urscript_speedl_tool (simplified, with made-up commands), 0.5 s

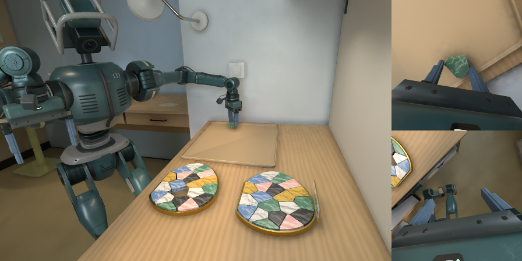R -380 215 523, 0 100 0, -71 0 -70, 110. L 176 409 1199, 1 100 0, -27 0 96, 59. Base. Camera 444, -2 35 94, 100 7 0

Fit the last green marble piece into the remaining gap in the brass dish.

right: speedl(in_tool([0.000, 0.000, 0.000, 0.00, 0.00, 0.00]), a=5)
right: rq_move(0)
left: speedl(in_tool([0.087, -0.108, -0.063, 0.00, 0.00, -0.51]), a=5)
left: rq_move(126)
set_base([0.000, 0.000, 0.000])
